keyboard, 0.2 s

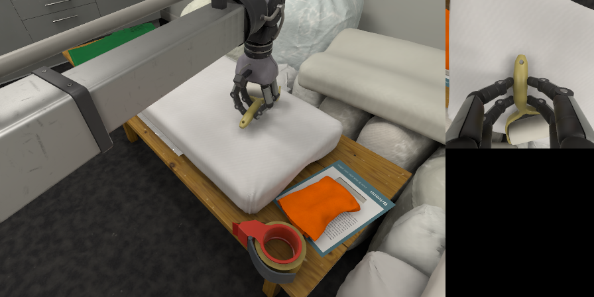R 66 419 549, 0 100 0, -86 0 52, 19, tips 18 -16 146, 18 19 146, -18 18 146, -18 -16 146. Camera 564, -2 72 70, 100 3 0

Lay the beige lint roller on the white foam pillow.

> f3 x15
